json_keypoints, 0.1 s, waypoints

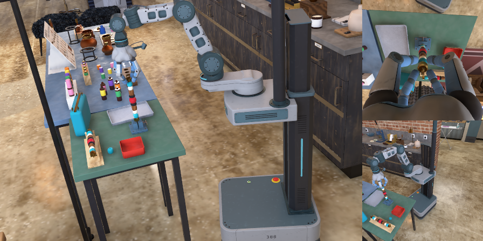R 605 46 268, 0 0 -100, 41 91 0, 36, tips 0 -27 157, 27 0 157, 0 27 158, -27 0 157. Base. Camera 173 1872 1013, 10 -87 -47, -99 -5 -12
{"arm": {"points": [604.9, 46.0, 388.4, 593.9, 20.8, 268.4, 616.6, 71.5, 268.5], "thumb": [0.0, -27.3, 157.5], "index": [27.0, 0.0, 157.3], "middle": [0.0, 27.2, 157.7], "ring": [-27.5, 0.0, 157.4]}, "base": [0.0, 0.0, 0.000]}

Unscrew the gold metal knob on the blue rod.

{"arm": {"points": [605.0, 46.3, 388.6, 580.2, 33.2, 268.5, 630.2, 59.4, 268.6], "thumb": [0.0, -27.8, 156.7], "index": [27.0, 0.0, 157.4], "middle": [0.0, 26.9, 158.0], "ring": [-27.1, 0.0, 157.3]}, "base": [0.3, 0.0, 0.000]}
